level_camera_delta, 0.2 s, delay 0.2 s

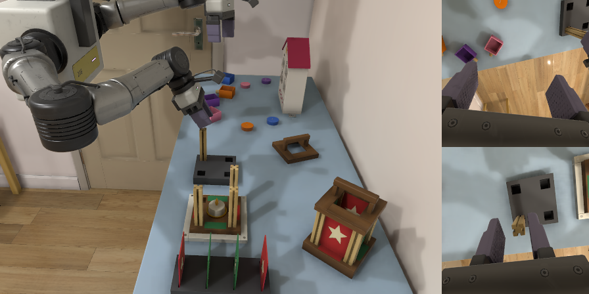R -38 456 828, 49 87 -2, -5 0 -100, 34. L 6 294 1062, 5 99 -14, -40 -10 -91, 94. Base. Camera 617, 1 55 83, 100 -1 0

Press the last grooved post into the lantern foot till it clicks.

R500517499500499500500 L500500500 B500500500
